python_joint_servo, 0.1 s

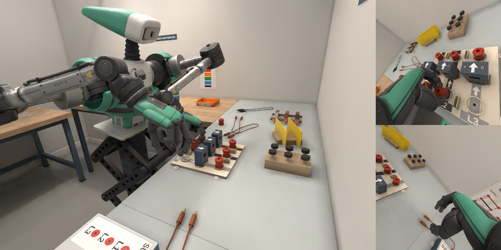R joints 123 93 -98 123 89 -66 12, 458 -326 991, 0 0 -100, 94 34 0, 38, tips 15 20 124, 23 73 126, 6 74 125, -10 40 66, -21 39 60. L joints 115 4 -110 118 80 -101 158, 354 -16 855, 1 0 -100, -71 -71 0, 23, tips 15 -28 124, 23 -65 125, 6 -67 125, -10 -43 56, -22 -42 51. Torso joints 199. Base. Camera 718 -676 1216, -47 81 -36, 87 49 -6
right.servo_j([2.139, 1.623, -1.717, 2.149, 1.560, -1.153, 0.203])
right.gripper.move(0.038)
right.move_thumb(0.015, 0.020, 0.124)
right.move_index(0.023, 0.073, 0.126)
right.move_middle(0.006, 0.074, 0.125)
right.move_ring(-0.010, 0.040, 0.066)
right.move_little(-0.021, 0.039, 0.060)
left.servo_j([2.011, 0.070, -1.923, 2.067, 1.394, -1.757, 2.755])
left.gripper.move(0.023)
left.move_thumb(0.015, -0.028, 0.124)
left.move_index(0.023, -0.065, 0.125)
left.move_middle(0.006, -0.067, 0.125)
left.move_ring(-0.010, -0.043, 0.056)
left.move_little(-0.022, -0.042, 0.051)
torso.move(0.199)
base.move(0.000, 0.000, 0.000)

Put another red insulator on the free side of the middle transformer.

left.servo_j([2.005, 0.067, -1.930, 2.061, 1.386, -1.752, 2.754])
left.gripper.move(0.007)
left.move_thumb(0.015, -0.038, 0.122)
left.move_index(0.023, -0.061, 0.124)
left.move_middle(0.006, -0.062, 0.123)
left.move_ring(-0.011, -0.043, 0.056)
left.move_little(-0.021, -0.042, 0.051)
